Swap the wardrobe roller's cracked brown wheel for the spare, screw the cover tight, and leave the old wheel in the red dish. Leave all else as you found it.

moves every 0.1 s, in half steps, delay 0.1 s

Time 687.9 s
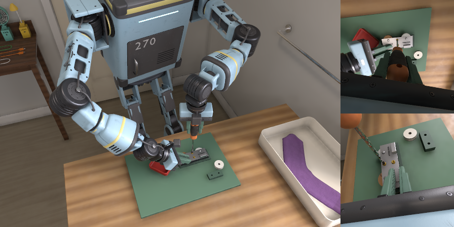C546 R514725404572565525533500405010e420635400 L518691413500600501600500500031e566631473

L500504500500450500500
L500504500501402498500
L499504502499382497500
L501504503499380497500e503518503
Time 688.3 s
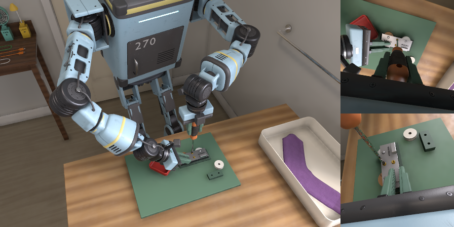C546 R514725404572565525533500405010e420635400 L518691413501600501584499554031e566632473

L501504503498380499500
L501504503500380500500
L499504502500380500500
L499504502500380500500
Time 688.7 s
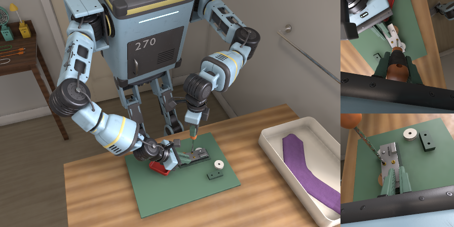C546 R514725404572565525533500405010e420635400 L518691413500600500512499599031e566635474

L499504502500380500500
L497504501500380500500
L497504501501380498500
L497502501501380498500
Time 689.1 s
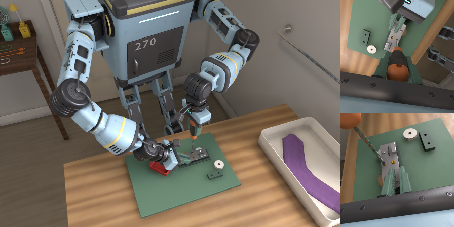C546 R514725404572565525533500405010e420635400 L518691413500600501431500573031e566637474

L497502501500380500500
L497502501498380499500e496524505
L497502501500380500500
L496502498500380500500
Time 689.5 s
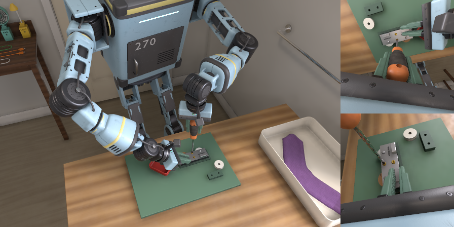C546 R514725404572565525533500405010e420635400 L518691414500600500400500493031e565641474

L496502498500382500500
L496502498500382500500
L498502499500382500500
L498502499500382500500
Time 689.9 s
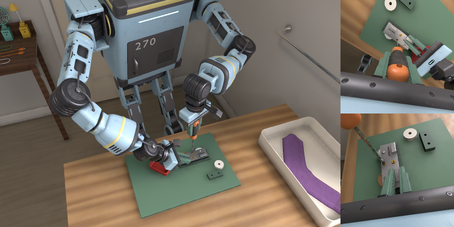C546 R514725404572565525533500405010e420635400 L518691413500600501434501425031e564643475

L499502497500382500500
L499500497500390500500
L498498499500430500500
L500494500499482502500
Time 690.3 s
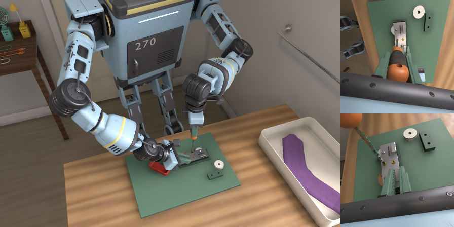C546 R514725404572565525533500405010e420635400 L518691413500600501509501400031e562647475

L500494500499546502500
L499496502499596502500
L499500502499616502500
L500500500501620503500
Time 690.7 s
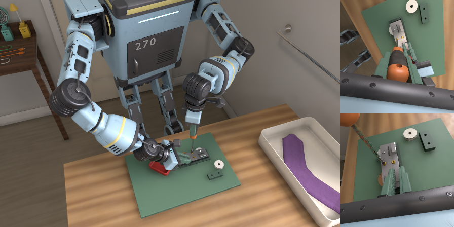C546 R514725404572565525533500405010e420635400 L517690413500600500457500410031e563644475

L501500503501620503500
L501500503499620502500
L502500501499620502500
L502500501499620502500
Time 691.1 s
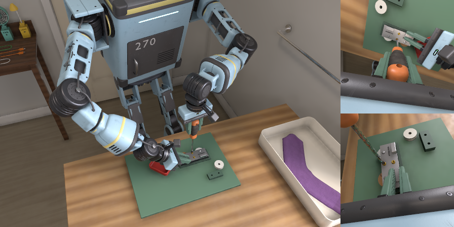C546 R514725404572565525533500405010e420635400 L518690414500600501406500467031e564641474

L502500501499620502500
L502500501499620502500
L502498501499618502500
L502500501499620502500
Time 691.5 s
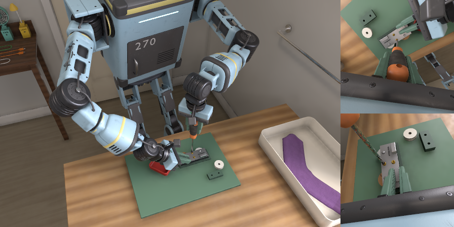C546 R514725404572565525533500405010e420635400 L518690414500600500415500553031e566638474

L501500498499618502500
L501500498502616501500
L501500498502614501500
L501500498499614502500
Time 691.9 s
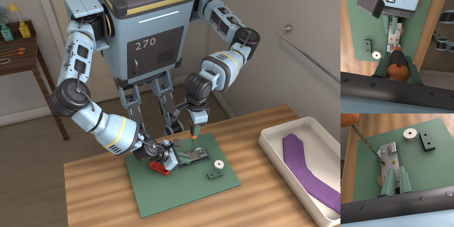C546 R514725404572565525533500405010e420635400 L518690413500600501486499599031e566635474

L501500498499614502500
L500500500499614502500
L500500500501616503500
L501498498501614503500
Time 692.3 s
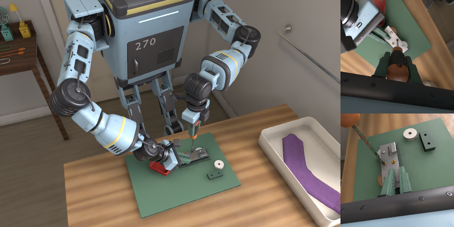C546 R514725404572565525533500405010e420635400 L518690413500600500565500576031e566633473

L499500497499614502500
L498500499500616500500
L498502499500584500500
L500504500500528500500
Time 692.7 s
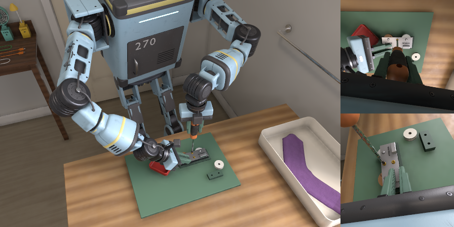C546 R514725404572565525533500405010e420635400 L518690413500600501600500503031e566631473

L500506500500496500500
L500504500
hold
hold
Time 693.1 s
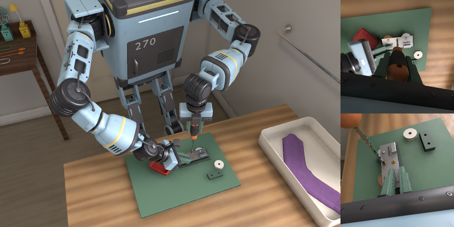C546 R514725404572565525533500405010e420635400 L518691413500600501600500500031e566631473

L500504500500450500500
L500504500500400500500e501516503
L499504502500382500500
L501504503498382499500
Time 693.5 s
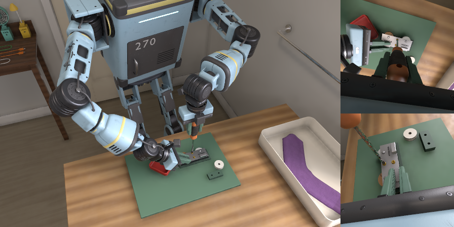C546 R514725404572565525533500405010e420635400 L518691413500600501584499554031e566633473

L499504502500380500500
L499504502500380500500
L499504502501380498500
L499504502500380500500
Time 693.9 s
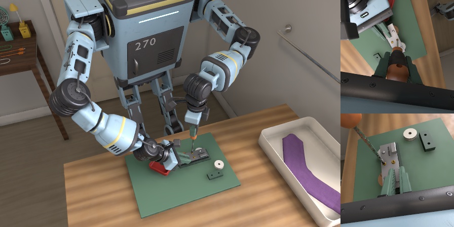C546 R514725404572565525533500405010e420635400 L518691413501600500523499597031e566634473

L499504502500380500500
L497504503500380500500
L497504503500380500500e496522505
L497504501500380500500
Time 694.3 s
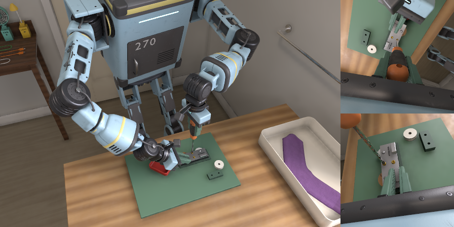C546 R514725404572565525533500405010e420635400 L518691413500600500440500580031e566636474

L496504500500380500500
L496504500500380500500
L496504500500380500500
L496504498500380500500
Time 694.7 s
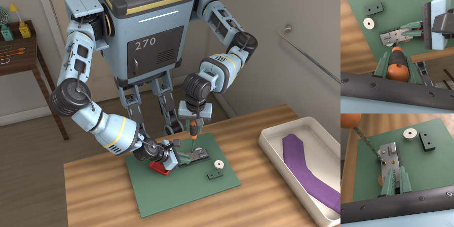C546 R514725404572565525533500405010e420635400 L518691414501600501400501493031e564640474

L496502498500380500500
L498502499500380500500
L498502499498380499500
L499502497498380499500
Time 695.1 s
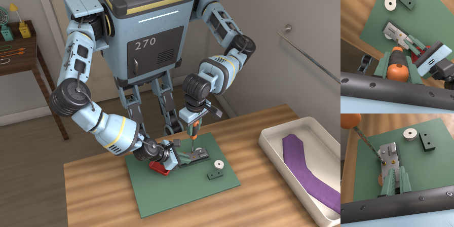C546 R514725404572565525533500405010e420635400 L518691413501600501434501425031e563643474

L499502497500382500500e489528504
L499500497500390500500
L498498499500432500500
L500494500499484502500
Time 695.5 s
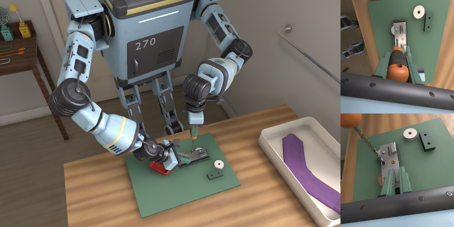C546 R514725404572565525533500405010e420635400 L518690413501600501512501401031e561648475

L500494500499546502500
L499498502499594502500
L499500502499614502500
L499500502499618502500
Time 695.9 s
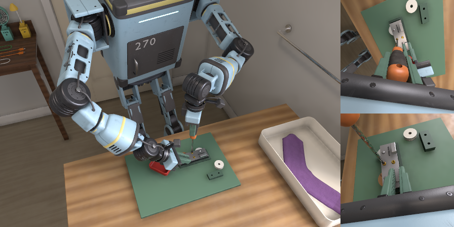C546 R514725404572565525533500406010e420635400 L517690413500600500467500406031e562646475

L502500501501620503500
L501500503501620503500
L502500501499620502500
L502500501499620502500
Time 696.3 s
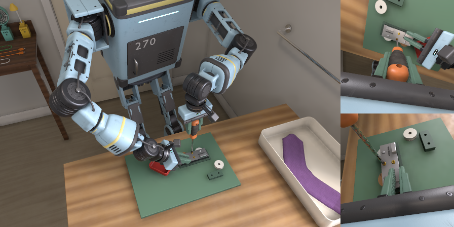C546 R514725404572565525533500405010e420635400 L518690413500600501403500477031e565641474

L502500501499620502500
L500500500499622502500
L500500500499620502500
L502500501499620502500
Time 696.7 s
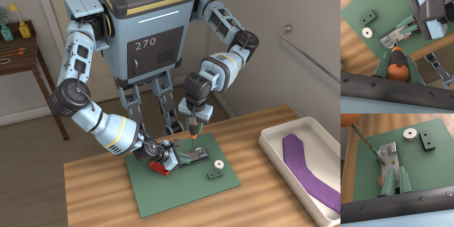C546 R514725404572565525533500406010e420635400 L518690414500600500421500562031e566637474

L503500499499618502500
L501500498501616503500
L501500498501614503500
L500500500499614502500
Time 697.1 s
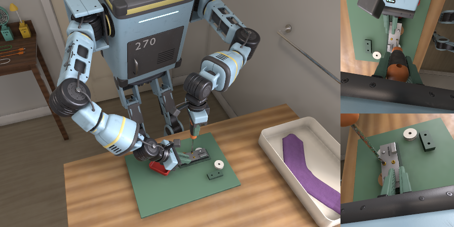C546 R514725404572565525533500406010e420635400 L518690413500600501486499599031e566635474

L500500500499616502500
L501500498499616502500
L501500498502614501500
L499500497500614500500
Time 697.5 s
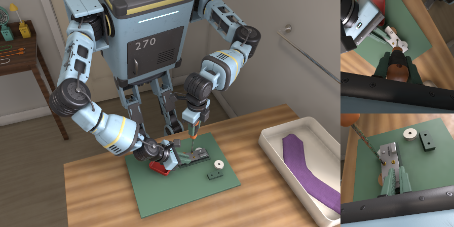C546 R514725404572565525533500405010e420635400 L518690413500600501573500568031e566632473

L498498499499614502500
L498500499501614503500
L500502500500584500500
L500506500500530500500
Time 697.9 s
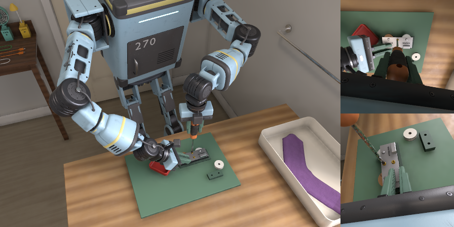C546 R514725404572565525533500405010e420635400 L518690413500600501600500498031e566631473

L500506500500496500500
L500504500500492500500
L500504500
hold
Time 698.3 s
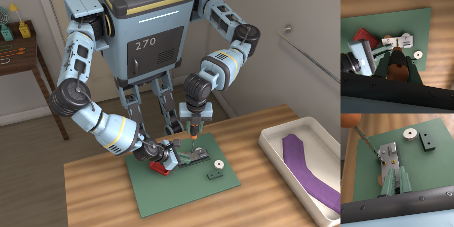C546 R514725404572565525533500405010e420635400 L518691413500600501600500500031e566631473

hold
L500504500500450500500
L502504501500400500500
L501504503500382500500e503518503
L499504502498380499500
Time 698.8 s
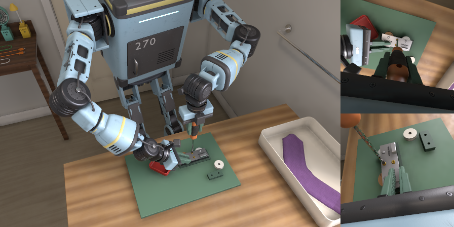C546 R514725404572565525533500405010e420635400 L518691413500600501590500544031e566631473

L499504502501380498500
L499504502500380500500
L499504502500380500500
L499504502500380500500
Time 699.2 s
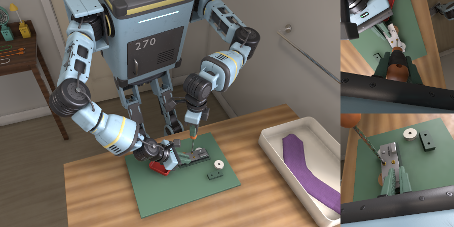C546 R514725404572565525533500405010e420635400 L518691413501600500523499597031e566634473

L497504501500380500500
L497504503500380500500
L497504501500380500500
L497502501500380500500e496522505
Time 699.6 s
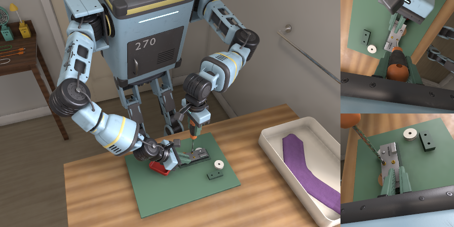C546 R514725404572565525533500405010e420635400 L518690414501600500440500580031e566636474

L496502500500380500500
L496502500500378500500
L496502500500380500500
L496502498500382500500
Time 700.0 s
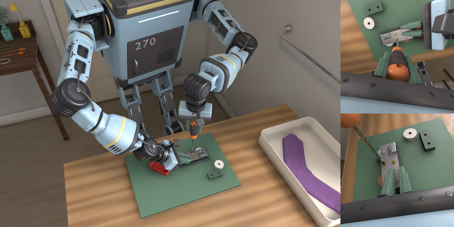C546 R514725404572565525533500405010e420635400 L518690414501600501400501492031e564640474

L496502498500382500500
L496502498498382499500
L498502499498382499500
L499502497500382500500
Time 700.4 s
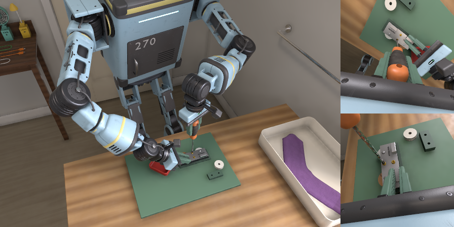C546 R514725404572565525533500405010e420635400 L517690413501600501442501419031e563644475

L499502497500380500500
L501500498498390499500e491526505
L500498500497430501500
L500494500499484502500
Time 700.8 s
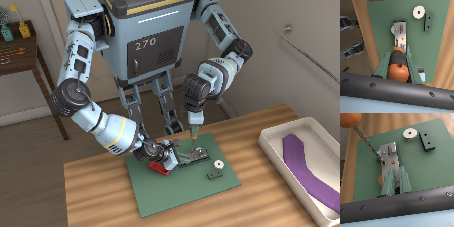C546 R514725404572565525533500405010e420635400 L518690413501600501509501400031e561647475

L498494499499546502500
L498498499501594503500
L499500502501616503500
L501500503499620502500
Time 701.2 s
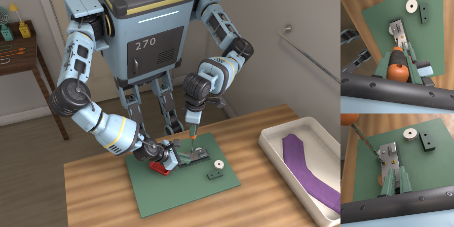C546 R514725404572565525533500405010e420635400 L517690413500600501457501410031e562645475

L501500503499620502500
L502500501499620502500
L502500501499620502500
L502500501499620502500
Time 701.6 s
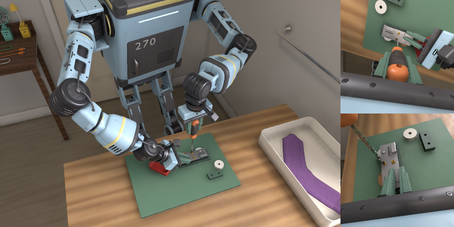C546 R514725404572565525533500405010e420635400 L518690413500600501406500466031e564642474

L502500501499620502500
L500500500499620502500
L502500501499620502500
L502500501499620502500
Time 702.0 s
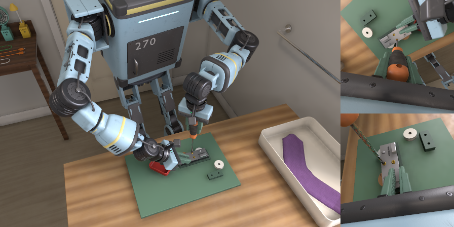C546 R514725404572565525533500405010e420635400 L518690414500600500415500553031e565638474

L503500499499618502500
L501500498501616503500
L501500498502614501500
L500498500499614502500
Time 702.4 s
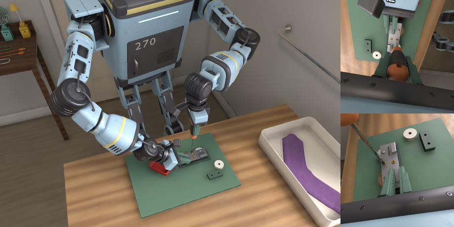C546 R514725404572565525533500405010e420635400 L518690413500600501497499600031e566634474

L500498500499614502500
L501500498499614502500
L499500497502614501500
L499500497502616501500
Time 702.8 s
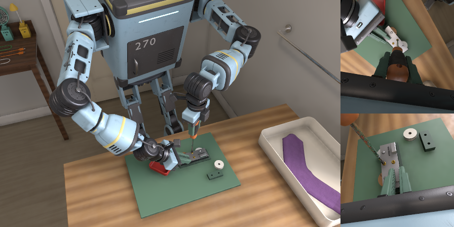C546 R514725404572565525533500405010e420635400 L518690413500600500565500576031e567633473

L499500497499614502500
L501500498499614502500
L500502500499584502500
L500506500500530500500
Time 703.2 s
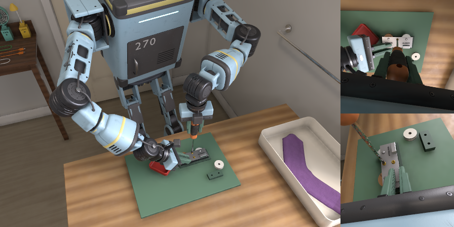C546 R514725404572565525533500405010e420635400 L518690413500600500600500499031e566631473

L500506500500496500500
hold
hold
L500504500500450500500
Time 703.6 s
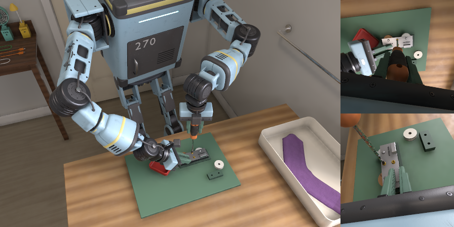C546 R514725404572565525533500405010e420635400 L518690413500600501600500500031e566631473

L499504502498400499500
L499504502499380497500e501518503
L501504503500378500500
L501504503500378500500
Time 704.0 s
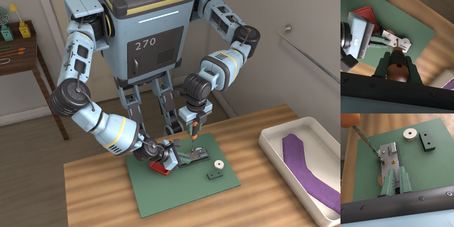C546 R514725404572565525533500405010e420635400 L518690413501600500570499572031e566633473

L499504502500378500500
L499504502500378500500
L499504502500380500500
L497504501500378500500
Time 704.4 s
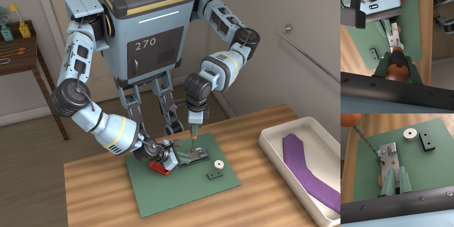C546 R514725404572565525533500405010e420635400 L518690413500600500499500600031e566635473

L497504503500378500500
L497504503500378500500
L497504501500378500500
L497502501500378500500
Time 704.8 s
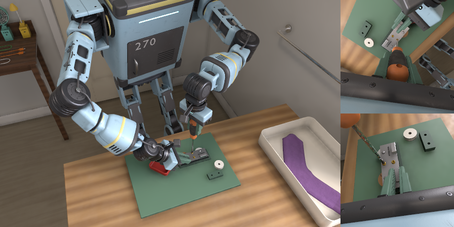C546 R514725404572565525533500405010e420635400 L518690414500600500415500553031e566638474

L496502500500378500500e492524503
L496502498500380500500
L496502498500380500500
L498502499500380500500
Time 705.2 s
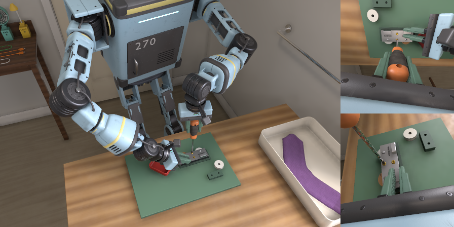C546 R514725404572565525533500405010e420635400 L518690413500600501406501467031e564642474

L498502499500388500500
L498496499500428500500
L498490499
L498486499
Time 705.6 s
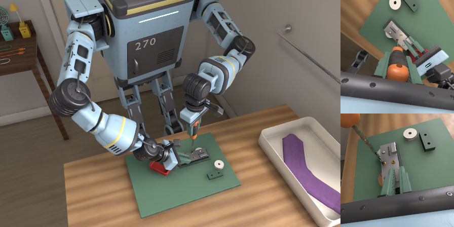C546 R514725404572565525533500405010e420635400 L517690413500600501436501423031e563643474

L500488500499508502500
L503496499499548502500
L503498497499590502500
L503500497500610500500
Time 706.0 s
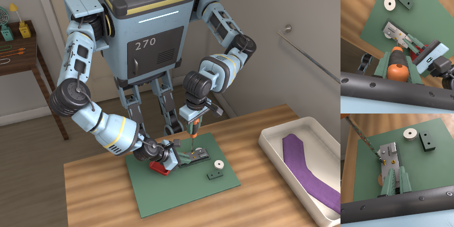C546 R514725404572565525533500405010e420635400 L518688413499600500414500449031e564641474

L504500495500614500500
L504500495499614502500
L502498494499614502500
L504500495499614502500
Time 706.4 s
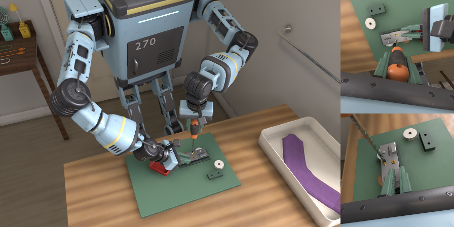C546 R514725404572565525533500405010e420635400 L518688412500600500405500531031e565637474

L502500494501616503500
L502498494501616503500
L502500494500614500500
L505500493499614502500
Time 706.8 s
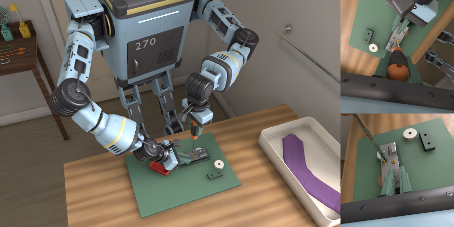C546 R514725404572565525533500405010e420635400 L519688411500600501461500592031e565634473

L505500493499614502500
L502500494499614502500
L502500494499614502500
L503498493500614500500
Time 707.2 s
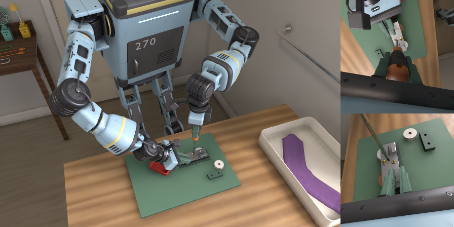C546 R514725404572565525533500405010e420635400 L520688409500600500544500590031e565632472

L503498493500614500500
L501500494501616503500
L501502494501612503500
L500500496500594500500
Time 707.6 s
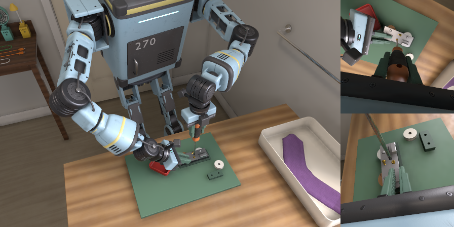C546 R514725404572565525533500405010e420635400 L520688408500600501596500527031e564630471

L498498499500574500500
L498498499500542500500
L500500500500514500500
hold
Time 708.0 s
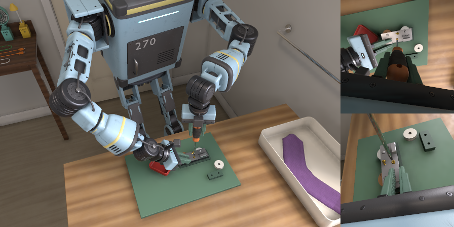C546 R514725404572565525533500405010e420635400 L520688408500600501600500492031e563630471

hold
L500500500500500500500
hold
L500504500
L500508500
L500510500
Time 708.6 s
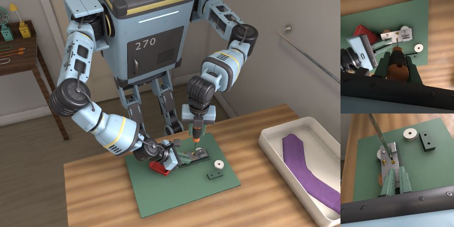C546 R514725404572565525533500405010e420635400 L520689408500600501600500492031e563630471

L500508500
L500508500
L500508500
L500506500
